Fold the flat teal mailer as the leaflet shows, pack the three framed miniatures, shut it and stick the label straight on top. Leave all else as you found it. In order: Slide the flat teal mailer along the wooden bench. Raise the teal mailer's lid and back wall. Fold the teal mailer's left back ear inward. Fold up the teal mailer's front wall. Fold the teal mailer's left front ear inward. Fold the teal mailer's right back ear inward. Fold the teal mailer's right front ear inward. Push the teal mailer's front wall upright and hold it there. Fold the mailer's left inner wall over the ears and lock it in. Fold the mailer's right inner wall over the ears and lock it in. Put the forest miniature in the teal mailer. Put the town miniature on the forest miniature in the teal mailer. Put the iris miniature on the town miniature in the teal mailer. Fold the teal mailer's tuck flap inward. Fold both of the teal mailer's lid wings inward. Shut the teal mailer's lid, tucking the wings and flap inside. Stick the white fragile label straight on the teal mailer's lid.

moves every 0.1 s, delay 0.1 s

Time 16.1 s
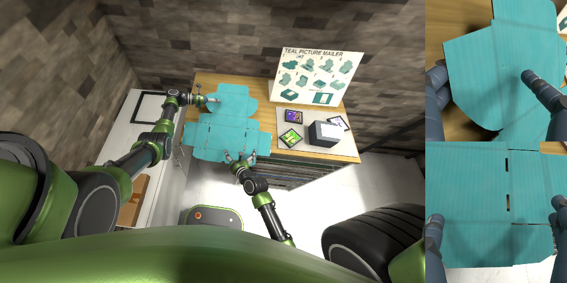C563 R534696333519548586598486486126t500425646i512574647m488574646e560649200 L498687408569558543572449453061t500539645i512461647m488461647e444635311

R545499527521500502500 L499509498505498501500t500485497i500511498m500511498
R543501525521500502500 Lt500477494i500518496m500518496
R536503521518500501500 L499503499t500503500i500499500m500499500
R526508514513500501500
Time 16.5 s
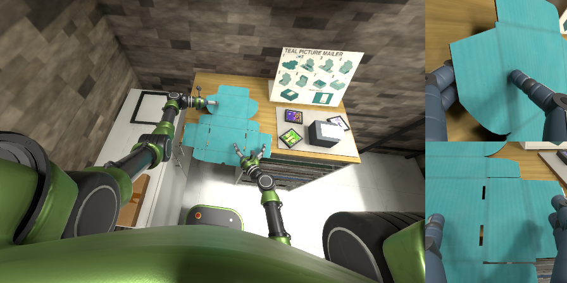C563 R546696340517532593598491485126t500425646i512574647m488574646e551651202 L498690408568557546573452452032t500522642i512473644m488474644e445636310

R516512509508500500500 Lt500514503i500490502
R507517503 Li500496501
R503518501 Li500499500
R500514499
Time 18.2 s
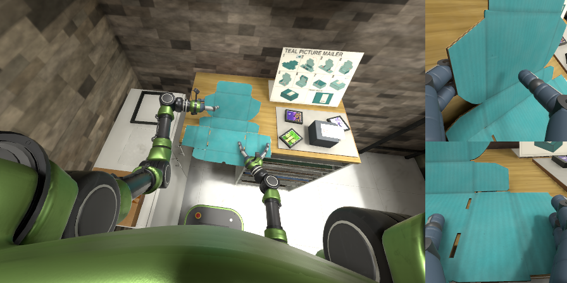C563 R552701344517522596599493484126t500425645i512574647m488575647e548653210 L495672386571550550568472432057t500537645i512464646m488463647e443651284

L490487432515505511500i500505500
R500505498499501500500t500501501 L490496430513505511500m500503500
L490507431512504511500i500499500m500504500
Rm500499500 L490517433511503510500i500497500
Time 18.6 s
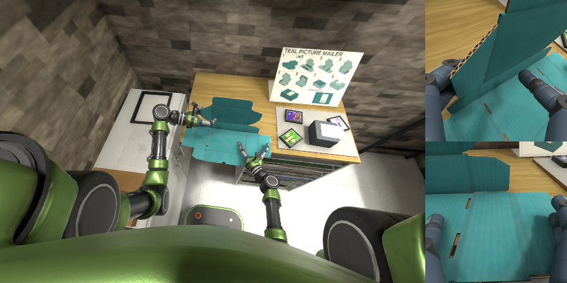C563 R552702344517522596599493484126t500424645i512574647m488574647e548653210 L492669367568549554566490426055t500537645i512468646m488462647e443656268

L490528437512501511500m500505499
L491538442514500512500i500498500
Rm500499500 L493537453514499511500m500505499
L496526470
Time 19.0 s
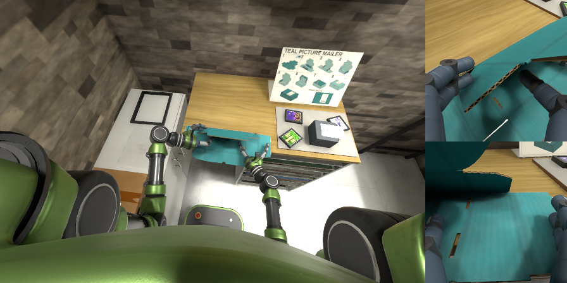C563 R552702344517521596599493484126t500424646i512574647m488574647e548653210 L488680346562549562565512425055t500537645i512465646m488464647e443656239

L499506493502500502500
L502484519494501496500
L505469539488501491500
Rt500502500 L506463553486501489500
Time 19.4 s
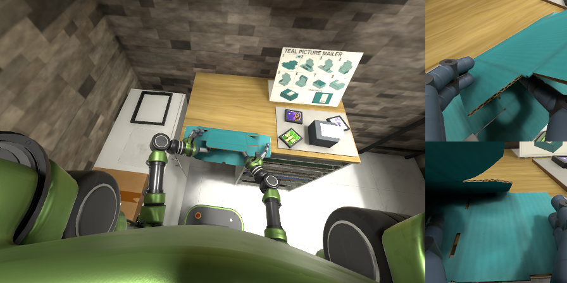C563 R552702345516521596599493485126t500424646i512574647m488574647e548653211 L488680346562549562565512425054t500537645i512465646m488466646e443656237

L507469559486500488500
L507478563487499489500
Rt500502501 L505492563487497489500m500500501
L501506559486495490500
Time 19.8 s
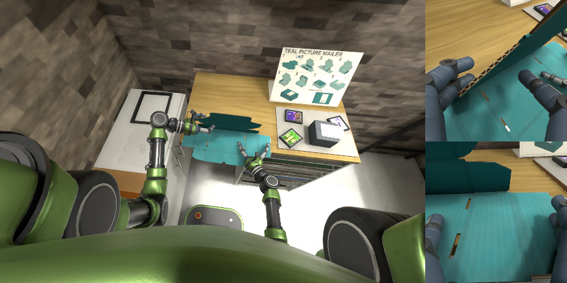C563 R552702344516522596599493485126t500425645i512574647m488574646e548653210 L491671365568549554565492425054t500537645i512465646m488467646e443657260

L495520551484494491500m500499500
L489531539481494493500m500498500
L487537527480494495500
L488539516481493497500
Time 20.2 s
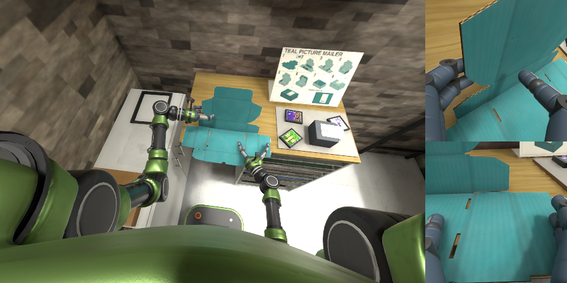C563 R552702344516522596599493485126t500425645i512574647m488574646e548653210 L489677381570552548568471432054t500537645i512465646m488466647e442653278

Rt500502501 L492537507484492499500
L497534497488491501500
Rm500498501 L500527491491492502500
L502518491
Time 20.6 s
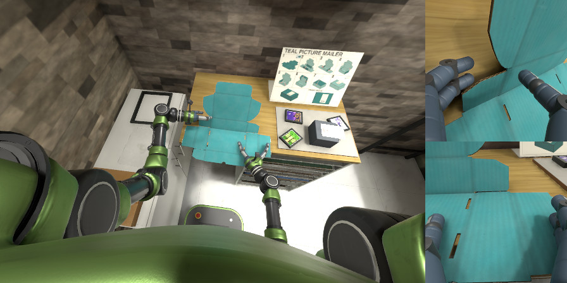C563 R552702344516522596599493485126t500425645i512574647m488574646e548653210 L487690383567559544572459445055t500537645i512465646m488465647e441651284

L501507495498497501500
hold
hold
L500500500
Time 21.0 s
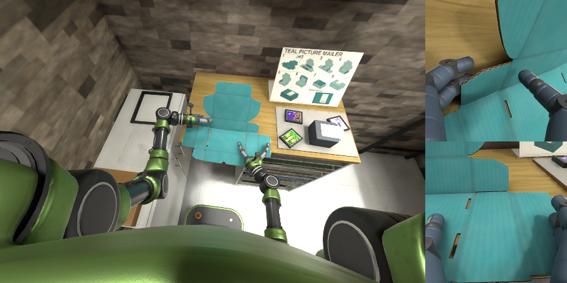C563 R552702344517522596599493485126t500425645i512574647m488574646e548653210 L487693381565562545575458448055t500537645i512465646m488465647e441652281

L500500499
L501496488498497503500
L502491476495494506500
L508488466491492509500
L514488463489492511500
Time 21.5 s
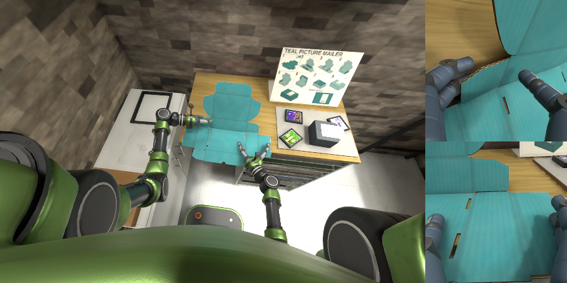C563 R552702344516522596599493485126t500425645i512574647m488574646e548653210 L487692378562564545577459451055t500537645i512465646m488465647e442654276

L521492465488493511500
L526497468488493511500
Rm500498501 L531502474488494511500
Rt500503501 L535506479488494512500
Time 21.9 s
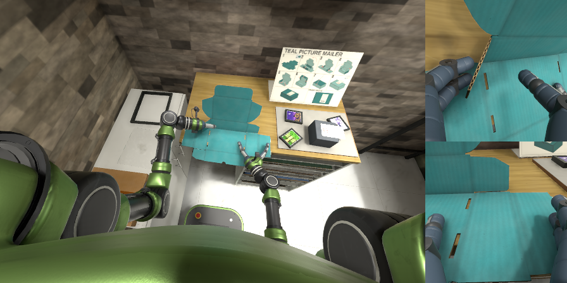C563 R552702344517522596599493484126t500425645i512574647m488574647e548653210 L493690366548578540587465465055t500537645i512465646m488463647e444656264

L538509488489495512500m500502499
L539511496490495511500
Rm500497501 L538512506492496509500
L535513513494497507500m500499500
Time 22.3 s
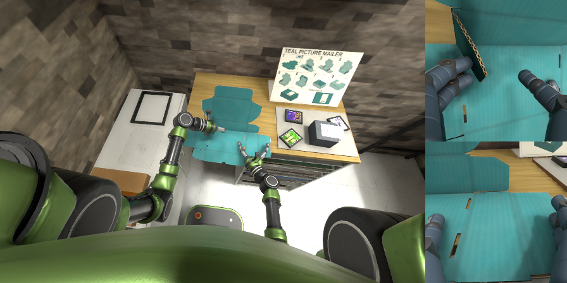C563 R552702344517522596599493484126t500425645i512574647m488574647e548653210 L503692362536587533592473473055t500537645i512464646m488465646e446656265

L525510513
L512505507
L488494496503502497500
R500504498 L467483486507503493500t500504500i500497500m500496500
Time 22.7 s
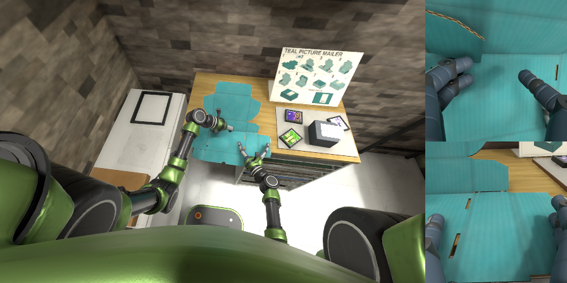C563 R552702344517522596599493484126t500425645i512574647m488574647e548653210 L512696365529591529595477477055t500537645i512464646m488465646e449655271

R500492498t500503502 L454478480510502493500t500507500i500492501m500492500
R499479499498500500500 L452480478512499496500t500507500i500491501
R494476502493501501500 L456487477513496503500i500495500
R488481505486501502500t500499500m500501500 L460493476513492509500t500503500m500497500
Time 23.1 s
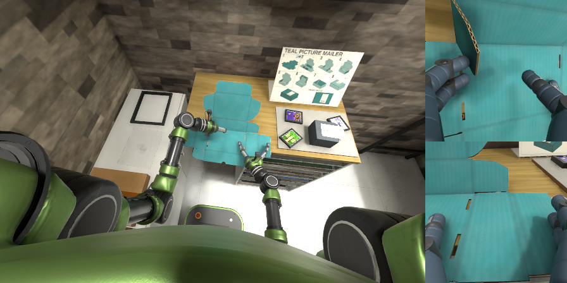C563 R552700344517523596599493484126t500427646i512574647m488572647e548653209 L500690360535586537592473473067t500542645i512458647m488459646e445656261

R484490507481501503500t500498499m500502499 L466499472513489513500t500510500i500491499m500490500
R483494509478502503500 L472503468512487514500t500510500i500490500
R482495510477502504500t500499499 L480506460511486514500i500492500
R482496510477502504500 L486508453510485513500
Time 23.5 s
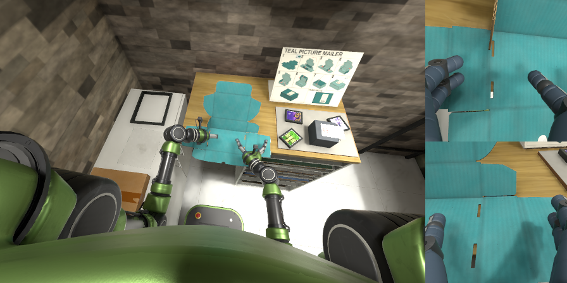C563 R547695346517540590599493485126t500426646i512574647m488573647e550653209 L488689353521583552597488480084t500551645i512450647m488450646e441657244

R482497510477502504500 L493510444509485512500m500498500
R483497510477502504500 L498512438509484512500
R484497510478502503500 L501512437508485511500
R484498509478502503500 L503512440508486510500
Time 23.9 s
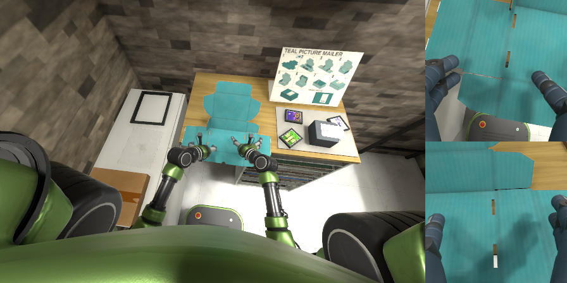C563 R540695350516564575599494485126t500425646i512574647m488574646e552656221 L484693334496578563600506499090t500554645i512447647m488447646e424651222

R484499509479502503500 L506515447507488508500
R484499510479502504500 L509520455506489507500
R486502510481502503500 L512527467505490505500
R488505508484501503500 L514533479503491504500
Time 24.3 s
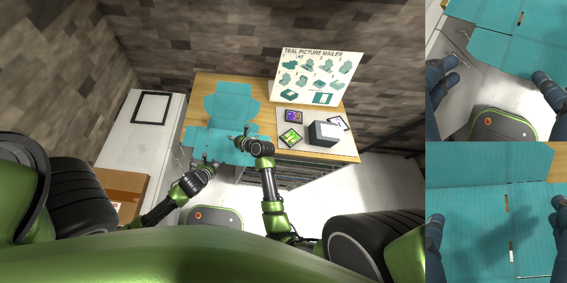C563 R536695353514581557599494484126t500425646i512574647m488574646e552657234 L485699316480572566598515514090t500554645i512447647m488447646e408648230

R492509505488501502500 L513530489502493502500
R495514502 L509520495501495501500
R497517500496500501500
R498520499
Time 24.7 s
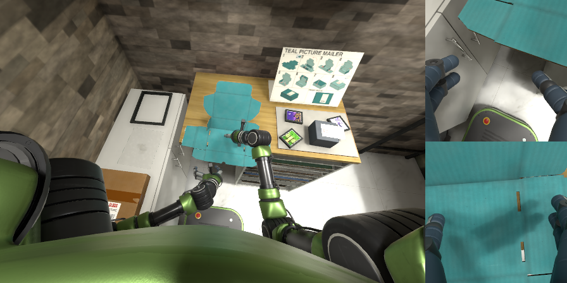C563 R533698354513588547598494484126t500425646i512574647m488574646e551657240 L488707313473570567596517521090t500554645i512447647m488447646e410650235

R499517499
L500500499
hold
hold
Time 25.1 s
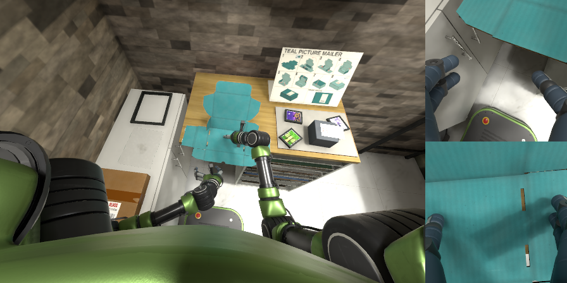C563 R532701356511588547599496484126t500425645i512574647m488574646e551657242 L489708313472569566596517522090t500554645i512447647m488447646e410650237

hold
Rm500499501
hold
L500500502
L500501503
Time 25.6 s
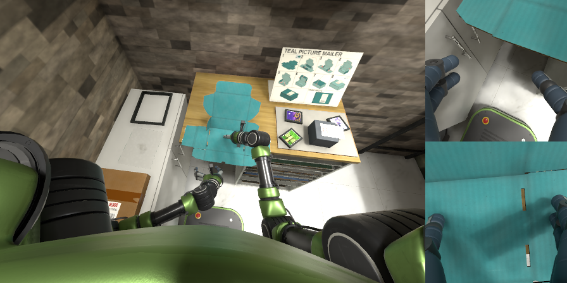C563 R532701356511588546599496484126t500425645i512574647m488575646e551657242 L489708313472570566596517522090t500554645i512447647m488447646e410650237

hold
Rm500498501
hold
hold
R501511506499498497500 L501501510
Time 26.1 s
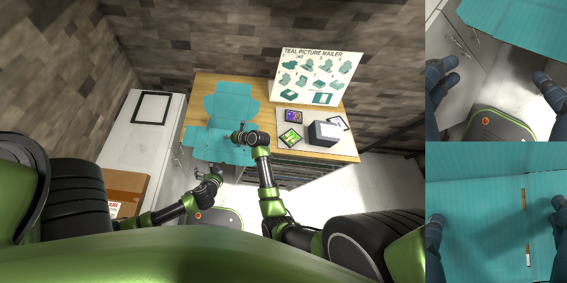C563 R532701356511588546599496484126t500425645i512574647m488575647e551657242 L489708314472570566596517522090t500554645i512447647m488447646e411650237

R501511512499497497500 L503500518499499500500
R501511513 L504497523499499499500
Rm500496501 L503491523498500498500
Rm500496501 L501481519497503496500
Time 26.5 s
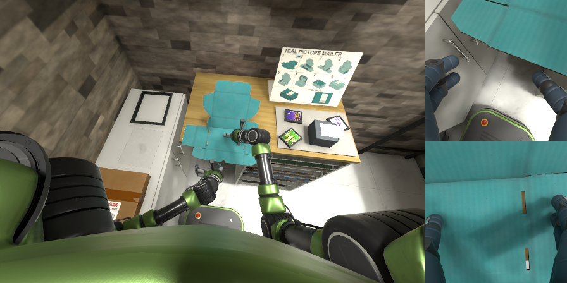C563 R532701359510588547599496487126t500423645i512574647m488576646e551657245 L490708319472570566596517523090t500554645i512447647m488447646e414651237

R501510503499500498500t500503502m500496501 L500472515496505494500
Rm500495502 L499467517496507492500
Rt500504502 L500466522496507491500
Rt500505502 L501469529497507490500t500501500
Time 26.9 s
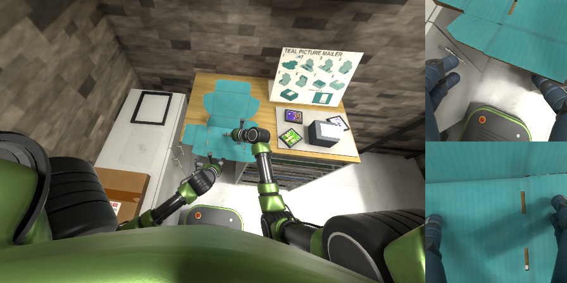C563 R532701359510588547599496486126t500422645i512574647m488576646e551657246 L490698324482575563598511515090t500554645i512447647m488447646e418651230

L503474534497506490500
Rt500506502m500494502 L503482538498505492500
L504489540499504493500
Rm500493503 L505497542
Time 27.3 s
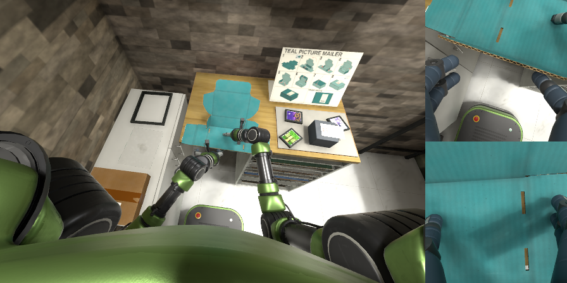C563 R532701359510588547599496486126t500423644i512574647m488576646e551657246 L491693333492579561600503508090t500554645i512447647m488447646e424652229

Rt500507503 L505503540
L504505529
Rt500508503m500492503 L502503514
L498499487500498501500
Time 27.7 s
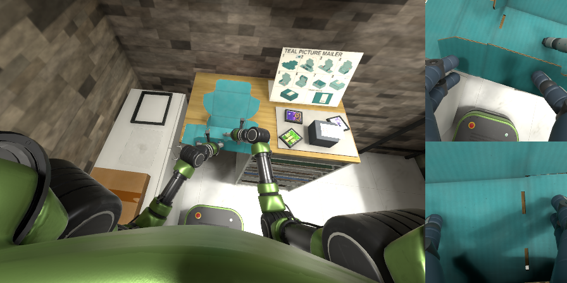C563 R532701359510588546599496486126t500423644i512574647m488576646e551657245 L492693344496579562600500507090t500554645i512447647m488447646e433655235

Rt500509504 L494497464500498502500t500501500
Rm500491504 L483503456
L472509462499500502500
Rt500510504m500490504 L456516479497503501500
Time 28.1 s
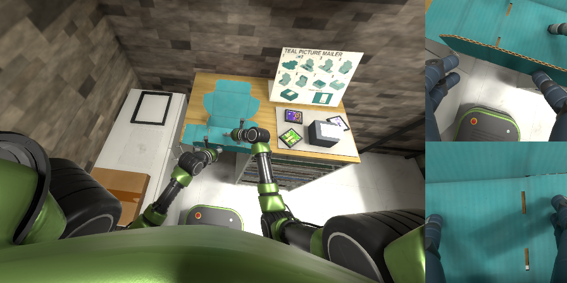C563 R532701359510588546599496486126t500423645i512574647m488576646e551657245 L489693334494579562600502508091t500555645i512447647m488447646e427653230

L446520493495505500500
Rt500510504 L439522502494507499500
Rt500511504m500489504 L440519507495507497500
L454507515495507497500
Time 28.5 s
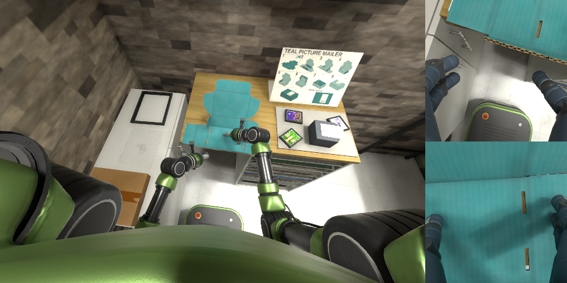C563 R532701359510588547599496486126t500423645i512574647m488576646e552657246 L469700331498582557600501501091t500555645i512447647m488447646e435649216

Rm500488504 L470494525495507496500
L485487533494507496500
Rt500512504 L494485536492508495500
Rm500487503 L504487536489510494500
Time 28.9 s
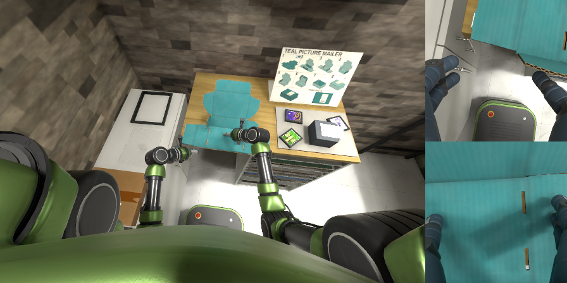C563 R532701359510588547599496486126t500423645i512574647m488576646e551657245 L462697340507585551600496493091t500555645i512447647m488447646e444654227

L512489534487510494500t500499500
L521492531485509495500
Rt500513505m500487504 L529496526484507497500
Rm500486505 L534499518484504500500
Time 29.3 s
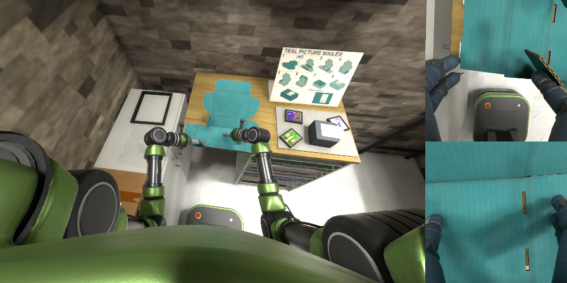C563 R532701359510588547599496487126t500424645i512574647m488575645e552657245 L468695350517592536598488483089t500553645i512447647m488447646e443657247

L537502510483502504500t500501500
Rt500513505 L538504500484500507500
L537507492485499510500t500502500
L534509483488498511500
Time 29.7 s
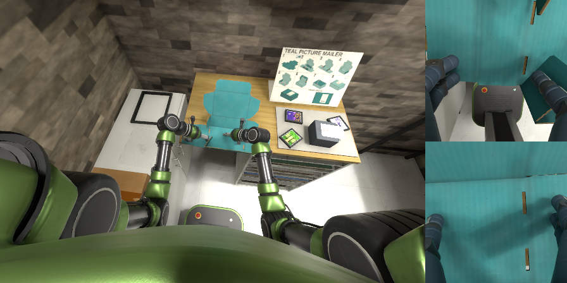C563 R532701359510588547599496487126t500424645i512574647m488575646e552657245 L479696351511598519598492484089t500553645i512447647m488447646e444657259

Rt500514505m500485505 L529510478491498510500
L519508482495499507500t500502500
L510505489
Rm500485506
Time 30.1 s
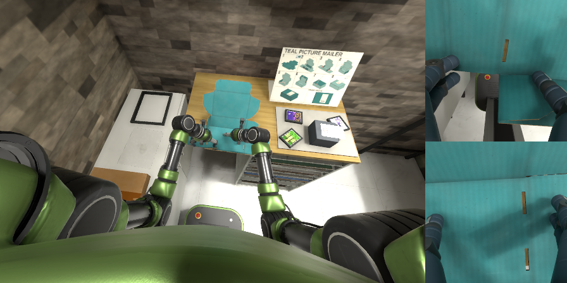C563 R532701359510588547599496487126t500424645i512574647m488575646e551657245 L486699345502599511599500486089t500553646i512447647m488447646e445657259

Rt500515505 L501502498499500501500
hold
Rm500484505 Lt500503500
hold
L498501504501501500500t500512499i500492500m500492500
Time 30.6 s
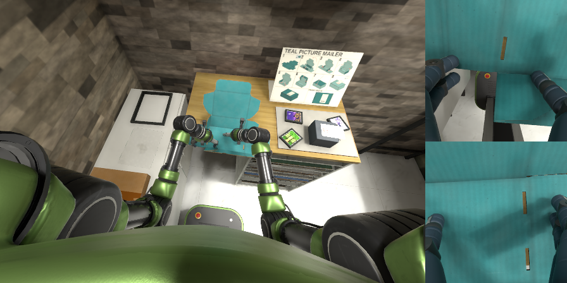C563 R532701359510588547599496487126t500425645i512574647m488575647e552657245 L486698345502599511599500487089t500553646i512447647m488447646e445657259

L494498514504501500500t500516499i500490500m500490500
L489496523507501500500t500517498
Rt500515505m500484504 L486493530509500499500
R503502499 L488493532511500499500t500511498i500492500m500493500
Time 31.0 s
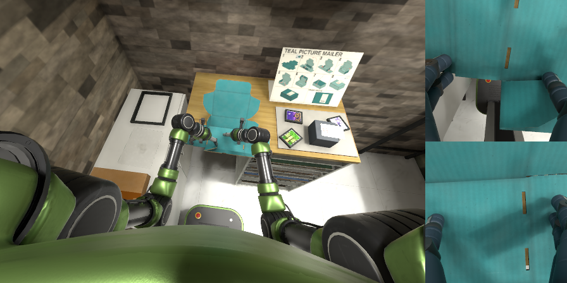C563 R532701359510588547599496487126t500424645i512574647m488574647e551657245 L484698349502599515599500486114t500569645i512438647m488438647e445657260

R503487499m500484504 L492494533514500500500t500507500i500488500m500488500
R513478499498500499500t500512501i500492500m500488501 L501496530516501501500t500503502m500491501
R532477499497499501500t500508498i500488500m500492498 L510500524517501503500t500499502m500495500
R549482498495499504500t500503497i500489500m500497497 L516506514515501504500t500498501
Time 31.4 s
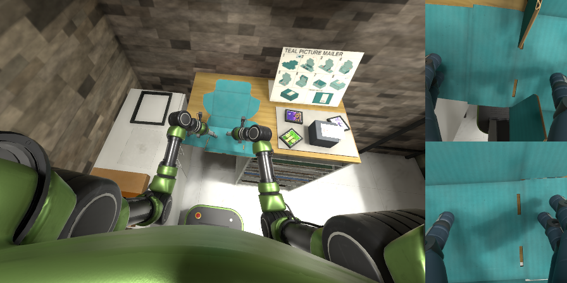C563 R534697358510589545599495487110t500437648i512569647m488560649e551657244 L482696359503595530599502486126t500577645i512426647m488426647e445656261

R560488497494499506500t500506498i500490499m500494498 L515513505511500504500
R564491498493500506500t500503499i500491499m500498499 L510519501
R565493499493500506500t500503500i500496500m500496500 L505523499503500501500
R564494501492500506500m500499500 L502520500
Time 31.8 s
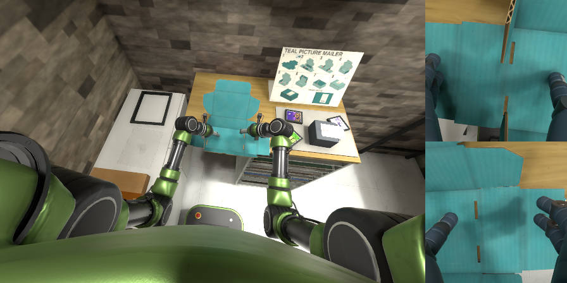C563 R553693358504592539599501488096t500442646i512555646m488555647e553656249 L486700362499591541599507486126t500576645i512426647m488426647e445657260

R562495505491499506500t500512501i500492501m500491501
R556499515490499506500t500502500i500497500m500499500 L500515498t500498501
R549504529488499505500t500506500i500494500m500495500 Lt500497502
R537509543488501502500t500497499i500502499m500503499
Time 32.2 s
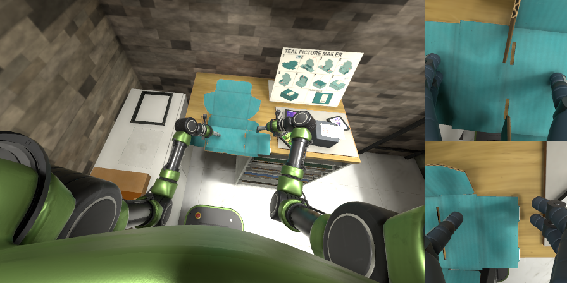C563 R574692362496596528599508489085t500448646i512551647m488551647e563652265 L487701364503591542599504486126t500577645i512426647m488425646e445657260

R524514553489502496500 Lt500497502
R512514547492502493500i500503500 Lt500497501m500502501
R504509530495501494500 Lt500497501
Lt500497501m500503501
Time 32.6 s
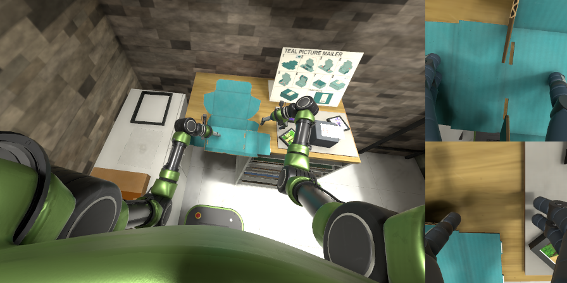C563 R581697376500598518599502486090t500446645i512553647m488553646e569643283 L487701363503591542599503486126t500576645i512426647m488424646e445657260

R500501504
Lm500504502
Lt500496502
R499500501 Lm500505502
R489500501500501500500 Lm500505502
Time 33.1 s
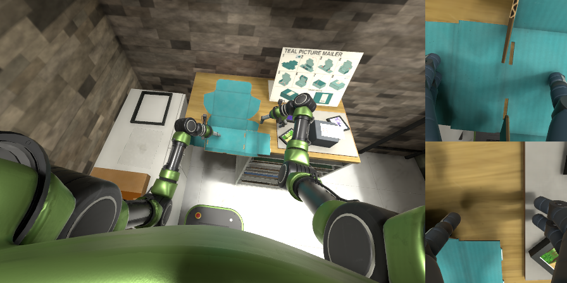C563 R581697377501598517599501486090t500446645i512553647m488553646e569643284 L487701364503591542599503486126t500576645i512426647m488424646e445657260

R479500499501502501500
R475499489504501504500 Lm500506503
R478498477508500507500
R482496467511499508500 L499514498t500495502
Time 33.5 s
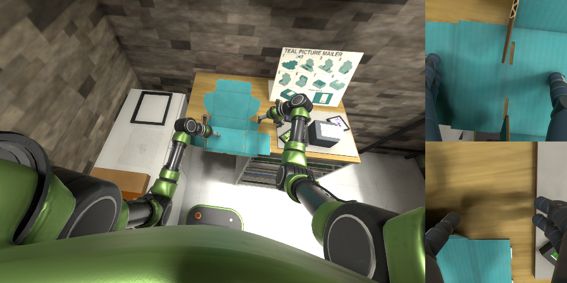C563 R575696376500598519599502485090t500446645i512553647m488553646e566644282 L487701363503591542599503486126t500576645i512426647m488424646e445657260

R481496462514498507500 Lm500507502
R474497464517497503500t500495500
R469497471519498499500
R465496481521500496500t500496500 Lm500508503
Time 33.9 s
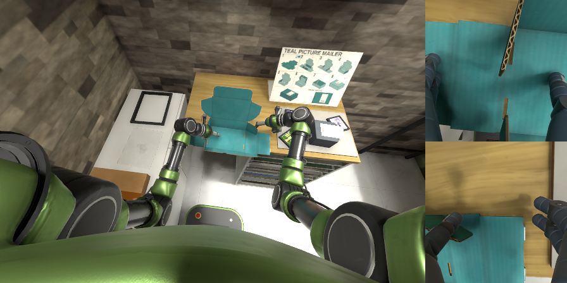C563 R569694366492594533598513487088t500448646i512553647m488553646e562652265 L487701364503591542599503486126t500576645i512426647m488424646e444657260

R462497488521501494500 Lm500508503
R461501496519503491500 Lt500494502m500509503
R461504503517505489500
R463508512515506488500
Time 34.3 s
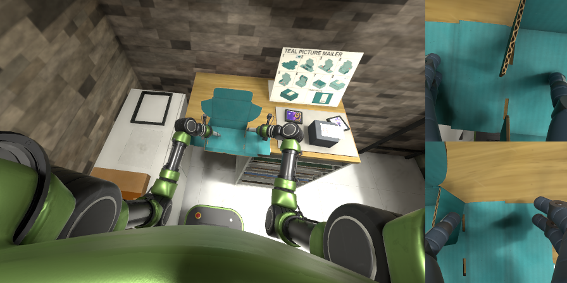C563 R558693362498584554599509489091t500445646i512553647m488553646e555656247 L487701364503591542599503486126t500576645i512426647m488425646e445657260

R467511517512507489500 Lt500493503
R477509515508505492500 Lm500510504
R488506510t500499499
Lt500492503
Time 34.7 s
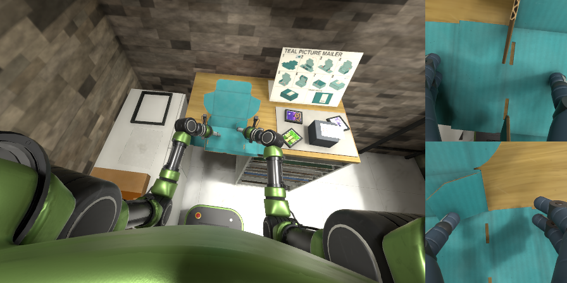C563 R547696366513575564598498482091t500445646i512553647m488553646e552657242 L487701364503591542599504486126t500577645i512426647m488425646e445657260

hold
Lm500510504
Lt500492504m500511504
Rt500501500 Lt500491504
hold
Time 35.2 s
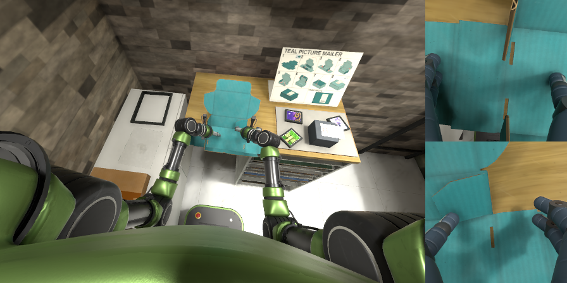C563 R546696367514574565598497482092t500444645i512553647m488553646e552657242 L487701364503591542599504486126t500576645i512426647m488425646e445657260

R500502503t500501501 Lm500512504
hold
Rt500501501 Lt500490504
hold
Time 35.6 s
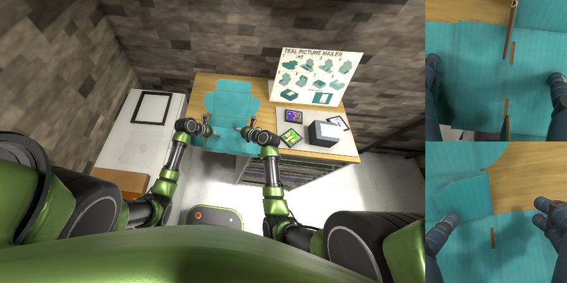C563 R546696368514574565598497482091t500445646i512553647m488553646e552657242 L487701364503591542599504486126t500576645i512426647m488425646e445657260

Rt500501500 Lm500513504
R501501501
Lt500489504
R504499499499499501500
R515492489494497505500
R527485478490494510500 Lm500514504
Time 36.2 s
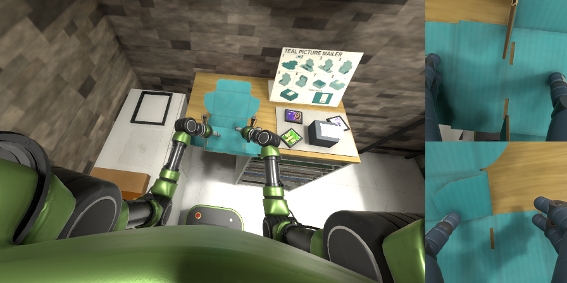C563 R547696367512575564599499483090t500446646i512553647m488553646e552657242 L487701364503591542599503486126t500576645i512426647m488425646e445657260

R534481465486494511500 Lt500489504
R534481455484495510500
R530482446484498507500 Lt500488504
R526483440485500504500 Lm500515505
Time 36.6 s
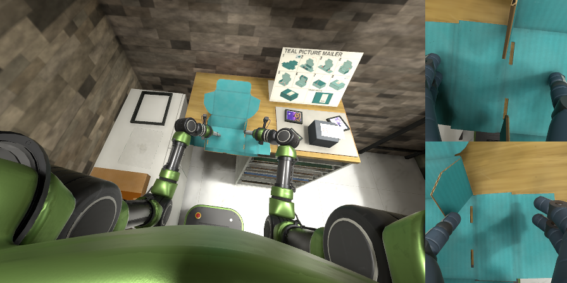C563 R556691356500584554599507488090t500446646i512553647m488553646e553657241 L487701364503591542599503486126t500576645i512426647m488425646e445657260

R520484436488504500500
R514485435491507497500
R506491434494512494500 Lm500516505
R498499436498514492500
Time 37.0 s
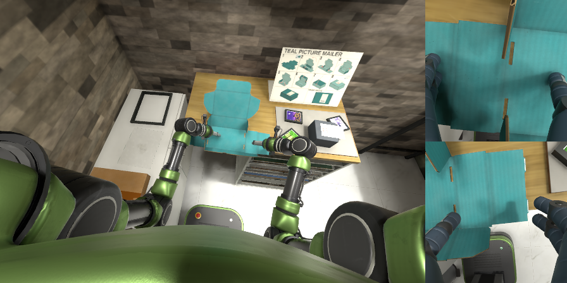C563 R562685335502590543598506483090t500446646i512553647m488553646e550657232 L487701364503591542599503486126t500576645i512426647m488425646e445657260

R492514447502513492500 Lt500488505
R490529462506510493500
R492546482510503495500 Lm500517506
R496552498512498497500 Lt500487505
